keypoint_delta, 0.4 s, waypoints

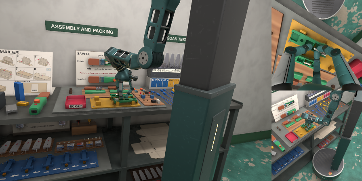R -55 289 902, 0 100 0, -95 0 -32, 13, tips 0 -24 152, 9 5 153, -9 5 153. Base. Camera 357, 2 27 96, 100 -8 0

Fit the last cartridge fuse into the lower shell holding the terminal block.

R497505499492499500517500507i496498498m505498498 B500500500
